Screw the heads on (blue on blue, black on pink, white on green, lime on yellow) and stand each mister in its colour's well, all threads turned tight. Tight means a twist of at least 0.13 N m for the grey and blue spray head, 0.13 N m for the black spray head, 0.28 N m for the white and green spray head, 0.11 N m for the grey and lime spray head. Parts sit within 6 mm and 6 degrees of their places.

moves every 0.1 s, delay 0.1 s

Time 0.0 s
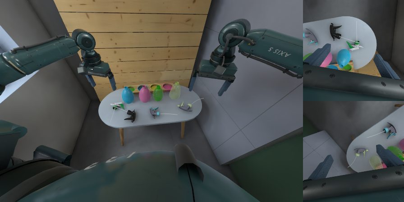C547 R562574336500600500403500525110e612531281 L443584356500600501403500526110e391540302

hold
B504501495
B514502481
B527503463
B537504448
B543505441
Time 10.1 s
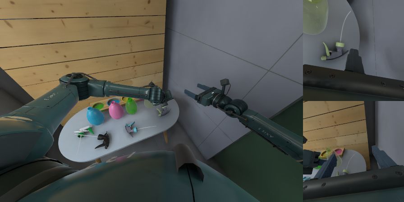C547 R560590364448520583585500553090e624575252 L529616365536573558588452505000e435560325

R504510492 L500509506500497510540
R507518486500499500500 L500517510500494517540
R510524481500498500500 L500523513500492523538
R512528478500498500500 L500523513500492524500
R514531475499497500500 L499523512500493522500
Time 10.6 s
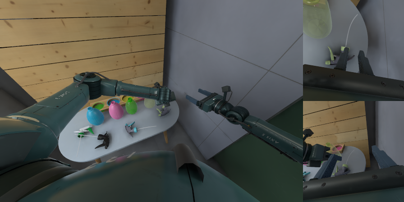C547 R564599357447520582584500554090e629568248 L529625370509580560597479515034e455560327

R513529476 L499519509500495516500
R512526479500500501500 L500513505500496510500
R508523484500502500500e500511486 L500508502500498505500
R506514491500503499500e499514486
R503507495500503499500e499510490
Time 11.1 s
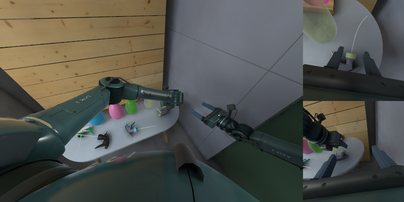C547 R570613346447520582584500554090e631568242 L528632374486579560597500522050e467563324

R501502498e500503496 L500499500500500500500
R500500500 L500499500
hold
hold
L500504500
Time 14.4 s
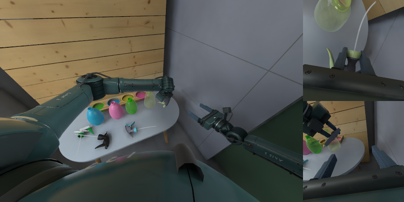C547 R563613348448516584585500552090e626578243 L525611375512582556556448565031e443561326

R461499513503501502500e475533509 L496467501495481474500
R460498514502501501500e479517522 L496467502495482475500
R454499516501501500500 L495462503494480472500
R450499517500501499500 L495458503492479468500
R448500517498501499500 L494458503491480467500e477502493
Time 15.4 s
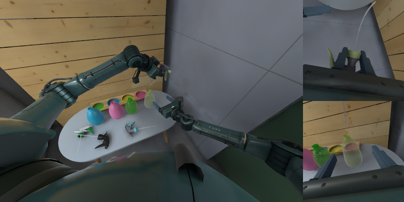C547 R515613363449519584585500552090e600581276 L514572378557559558442479579031e417567316

R494500502 L482496504494493484500
L489499503497496490500
hold
hold
hold
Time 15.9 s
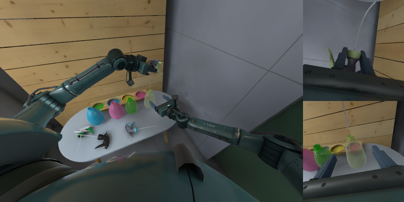C547 R512613364448520583585500553090e599581277 L507570379563550559432500573031e411569312

hold
R497505504498500499500 L500505499499500500500
R493512508497500498500 L500510499
R488519515496500498500 L499515500
R484525520495500497500 L498519501
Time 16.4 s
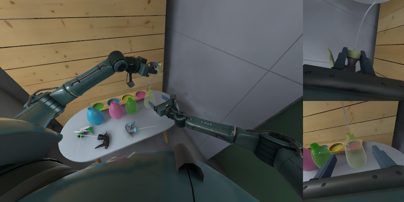C547 R509618368449524582585500553090e594581280 L507574379563550559432500573031e410571311

R482523524495500497500 L496524504
R482518526497500498500 L493529506
R484513524 L492534507
R487510520 L493538507
R492506514 L495540505
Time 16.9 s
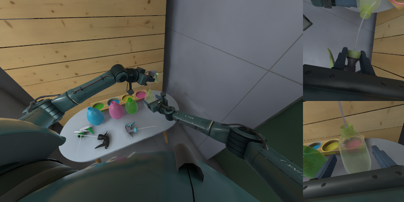C547 R500627381449529581585500553090e575584285 L504592382563550559432500573031e409576306

R496503508500500500495 L497536503
R498501503 L498527501
L499517500
R500500500500500500495 L500509500
hold
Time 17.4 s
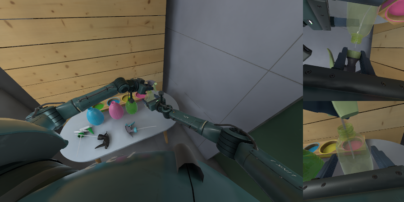C547 R499628383449529581585500553080e572585285 L503605383564550559432500573031e409580303

R500500500500500500495
hold
R500500500500500500495
hold
R500500500500500500495
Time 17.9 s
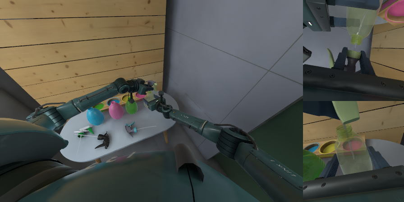C547 R499628383449529581585500553072e572585285 L503605383563550559432500573031e409580303

hold
R500500500500500500495
hold
R500500500500500500505 L499502499
L499504498
R500500500500500500505 L499505499
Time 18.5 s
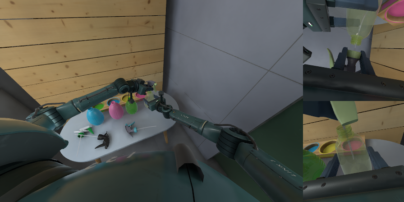C547 R499628383449529581585500553069e572585285 L503605383563550559432500573031e409581303

L499505500
L500506499
L501505499
R500500500500500500505 L500505500
L500505500
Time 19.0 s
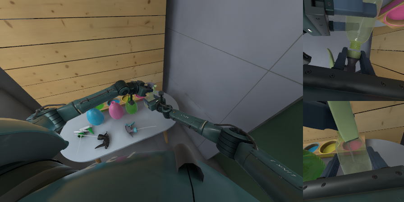C547 R499628383449529581585500553068e572585285 L503608383563550559432500573031e409582302

L500505500
L500505500
L500505500
L500505500
L500505500
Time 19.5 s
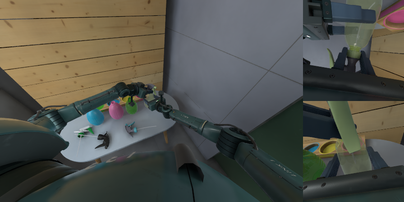C547 R499628383449529581585500553068e572585285 L503611383564550559432500573031e410583302

L500500500
hold
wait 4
L500500500500500500519
hold
hold
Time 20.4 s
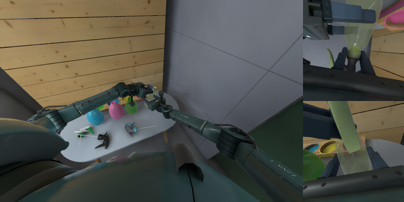C547 R499628383449529581585500553068e572585285 L503611383564550559432500573041e410583302

hold
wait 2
L499500500
L497500498
L494498494
L488494489499499500500
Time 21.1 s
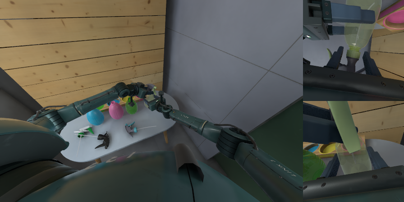C547 R499628383449529581585500553068e572585285 L502611382564550559432500573050e408582301

L484489486496498500500
L484484485490495500500
L486481486484491499500
L491479491478486499500
L495479496472482499500
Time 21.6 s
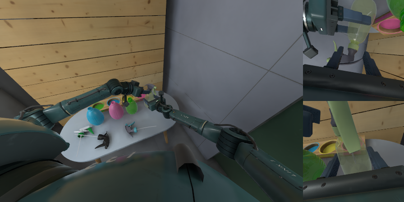C547 R499628383449529581585500553068e572585285 L494603375558560555424514564050e403577300

L498478499470478499500
L499479500470476501500
L501482501471474502500
L503485502473472504500
L505490504475471506500
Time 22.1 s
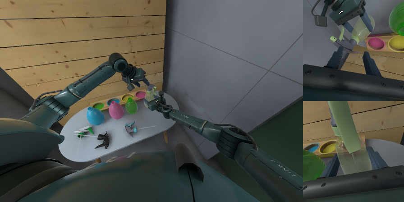C547 R499628383449529581585500553068e572585285 L494592374537586536407536510050e418572315

L508493507476470507500
L511498510479469508500
L512501511481470510500e548479518
L512502511484473510500e545478513
L509503509488477508500e538481509
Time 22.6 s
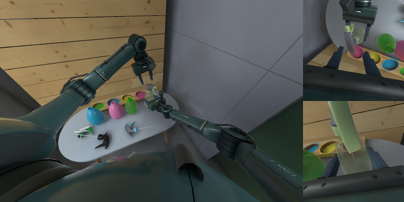C547 R499628383449529581585500553068e572585285 L499589379510599510416513447050e444561326

L506503506492484506500
L503502504496490504500
L502501502
L501501501500499501500
hold
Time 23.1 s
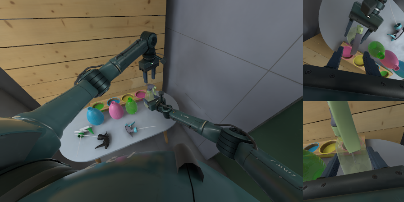C547 R499628383449529581585500553068e572585285 L502590381500600500430500429050e453557328

hold
L499505498500501500496
L499510497
L499516498
L499519498
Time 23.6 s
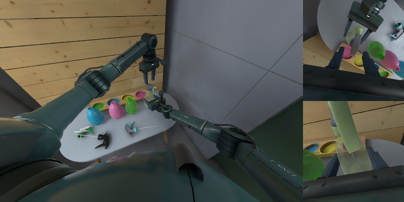C547 R499628383449529581585500553068e572585285 L502593381500600500429500429046e452559327

L499518499
L500512500500500500460
L500506500500500500460
L500502499500500500462
hold
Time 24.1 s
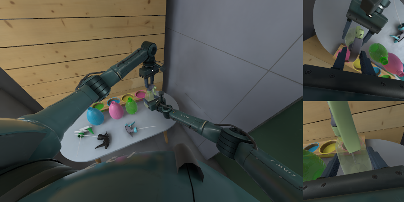C547 R499628383449529581585500553068e572585285 L501600380500600500429500429024e451562326

hold
hold
L500500500500504499500
L500500500500523499500
L501500500500543500500
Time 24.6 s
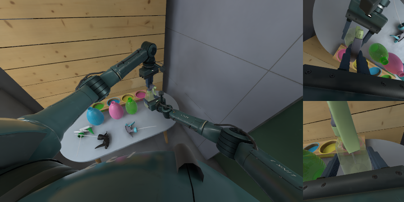C547 R499628383449529581585500553068e572585285 L501600380500600500425500434016e451562326

L501500500500552499500
L500500500500553499500
L501500500500553499500
L501500500500554499500e496493502
L501500500500555499500
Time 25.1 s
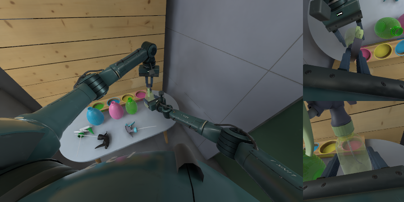C547 R499628383450529581585500553068e572585285 L501600380499600500403499526016e449559327

L501500500499554498500
L502500500499554498500
L502500500500554499500
L502500500500554499500
L501500500499554498500e497494501
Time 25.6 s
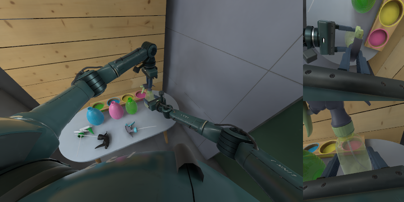C547 R499628383450529581585501553068e572585285 L501600380499600501472499596016e449557328

L501500499499554498500
L501500499499555499500
L502500499500554499500
L502500499499553499500
L501500499499554499500
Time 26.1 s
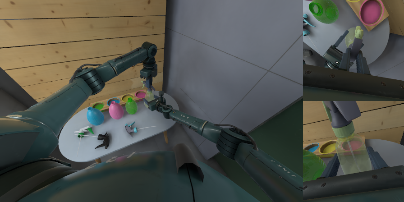C547 R499628383449529581585500553068e572585285 L501601380499600501567500574016e448555328

L501500499499555498500e497495501
L501500499499554498500
L501500500499554499500
L501500500500554499500
L501500499500550498510
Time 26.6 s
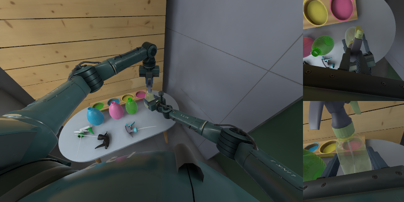C547 R499628383449529581585500553068e572585285 L501601381499600500598501480016e447553328

L501500499500531498500
L500500500500511499500
hold
L499499501500500500520
L500491501
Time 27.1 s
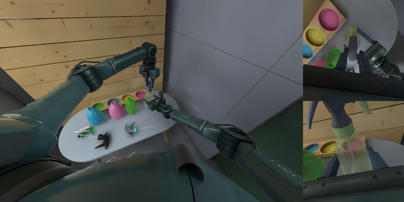C547 R499628383449529581585500553068e572585285 L501601380500600500584500445030e447553328

L500482500500497500500
L500478500500486500500
L499481500500472500500e500490502
L500488500499458500500e501493501
L500496500499449500500
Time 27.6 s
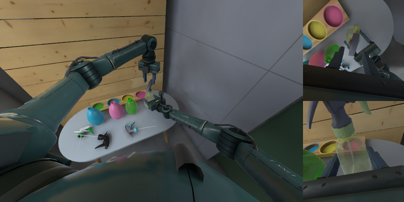C547 R499628383449529581585500553068e572585285 L501591380500600501596500473046e447548329

L500499500500445501500
L500500500500443501500
L500500500500444501500
L500500500500444501500
L500500500500444500500e501500501
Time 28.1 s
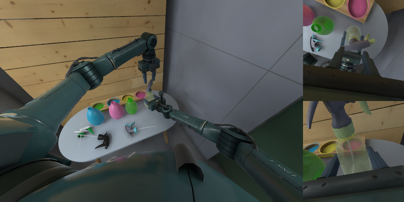C547 R499628383449529581585500553068e572585285 L501591380500600500571500570046e448551329

L500501500500444500500
L500500500500444500500
L500500500499443500500
L500500500499443500500
L500500500500444501500
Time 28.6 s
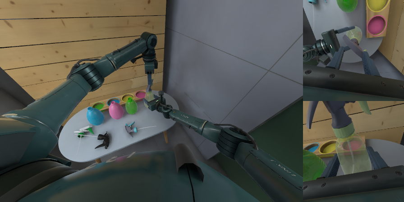C547 R499628383449529581585500553068e572585285 L501591380500600500473500596046e449552328

L500500500500443501500
L500500500500444500500e502504500
L500500500500444500500
L500500500500444501500
L500501500499443501500
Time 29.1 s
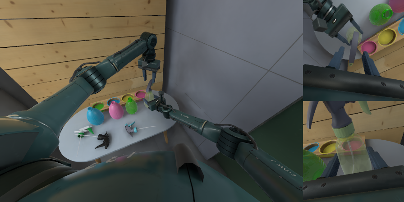C547 R499628383449529581585500553068e572585285 L501591380500600500402500522046e450555328

L500501500500443500500e502503500
L500500500500443500500
L500499500500444500500
L500500500500444500500
L500501500500443500500
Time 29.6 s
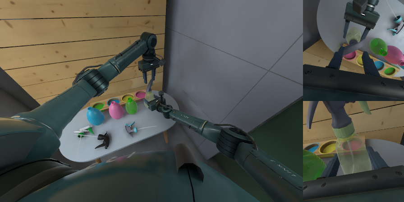C547 R499628383449529581585500553068e572585285 L501591380500600500434500425046e452558327

L500500500500444501500
L500500500499444501500e504504498
L500503500500444500500
L500507500500447500500
L501513500500468500500
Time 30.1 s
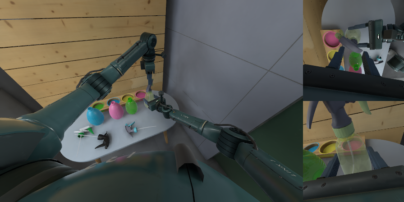C547 R499628383449529581585500553068e572585285 L501592380500600500534500406046e454562326

L500519500500488501494
L500519500
L500516500500501500460
L500509500
hold
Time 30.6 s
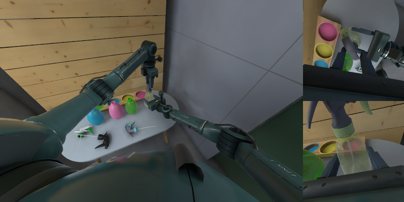C547 R499628383449529581585500553068e572585285 L501600380500600500552500414027e454566325

L500501500
hold
hold
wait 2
L500501500500521500500
L500501500500542500500e493492503
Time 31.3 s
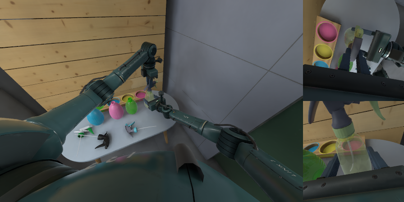C547 R499628383449529581585500553068e572585285 L501601380500600500548500412016e454566325

L500501500500549499500
L500501500500549499500
L501501500500549499500
L501501500500550499500
L500501500500550498500
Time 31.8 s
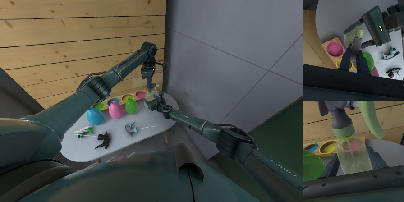C547 R499628383450529581585500553068e572585285 L501601380499600500458499409016e452562326

L501501500500550498500
L501500500500549499500
L501500500500550499500
L501500500500550498500e494493502
L501500500500551498500
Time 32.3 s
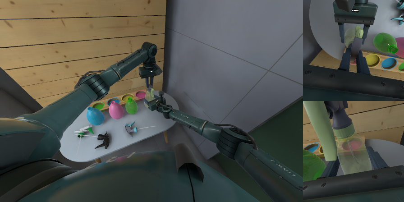C547 R499628383450529581585500553068e572585285 L501601380499600500402499481016e450560327

L501500500500550498500
L501500500500550499500
L501500500499549499500
L501500500499550498500
L501501500499550498500
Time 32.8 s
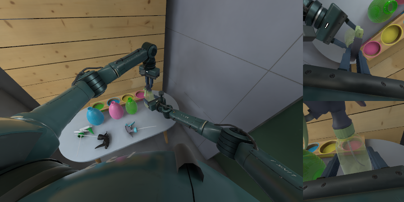C547 R499628383450529581585500553068e572585285 L501601381499600500427499568016e449558327

L501501499500551499500
L501501499500550499500e497494502
L501501500499547499500
L501500500499538499500
L501500499499527499500
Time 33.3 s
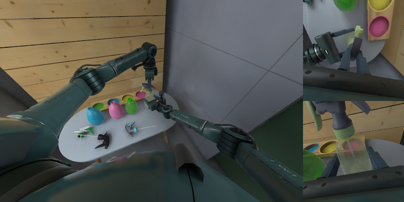C547 R499628383450530581585500553068e572585285 L501601381499600501509500600016e448555328

L501500499499523499500
L501500499499522499500
L501500499499521499500
L501500499499521499500
L501500499499522499500
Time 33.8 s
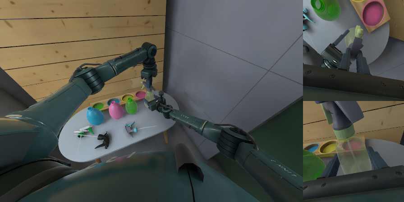C547 R499628383450529581585500553068e572585285 L501601381499600501550500587016e447555328

L501500499499521499500
L501500499500516499500
R500500500500500500500 L500500500500498500500
hold
hold
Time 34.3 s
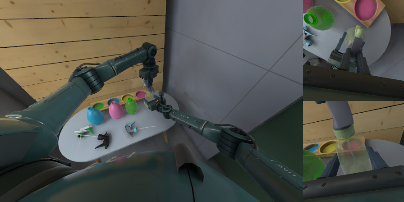C547 R499628383449529581585500553068e572585285 L501601380499600500566500575016e447555328

hold
hold
R500500500500501500520
hold
hold
hold
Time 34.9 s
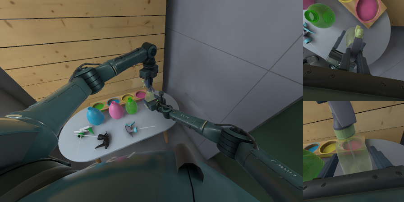C547 R499628383450529581585500552088e572585285 L501601381499600500565500576016e447555328

hold
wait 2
R503498497
R505497492
R510494485
R514492479
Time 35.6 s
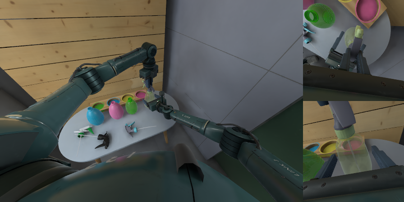C547 R501627380450529581585500552088e578583285 L501601381499600500565500576016e447555328

R517488473 L500497500
R518485470 L500493500
R517484472 L496488501500501500500
R514484477 L490486503500503500500
R510487484 L481486506500506500500
